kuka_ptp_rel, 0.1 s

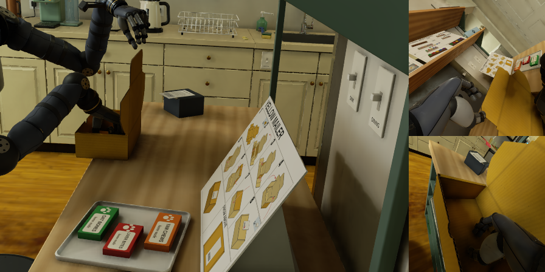R joints 45 27 -58 116 38 -80 29, 468 -15 877, -2 -1 -100, 77 64 -2, 30, tips 15 24 124, 24 69 125, 6 69 125, -10 40 66, -21 39 59. L joints 55 30 -18 117 65 -80 -1, 541 105 1169, 41 -31 -86, -51 70 -50, 30, tips 15 -24 125, 23 -69 126, 6 -69 125, -10 -40 66, -21 -39 60. Torso joints 678. Base. Camera 752 -1356 1425, 1 94 -35, 100 1 5

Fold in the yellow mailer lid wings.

R: GRIP(38.8)
L: PTP_REL {A1 -0.69, A2 0.10, A3 -0.07, A4 0.41, A5 -0.52, A6 0.41, A7 0.04}
L: GRIP(30.0)
